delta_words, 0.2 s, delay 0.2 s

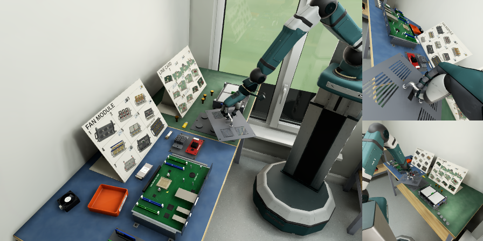R 245 721 954, 0 100 2, -98 0 -19, 5, tips 15 36 124, 22 56 125, 3 56 126. Base. Camera 832, 0 62 79, 100 0 0

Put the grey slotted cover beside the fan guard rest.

R left 1 down 62 near 8 tipaway 0 close 5t502519493i498489495m501494497 B500500500
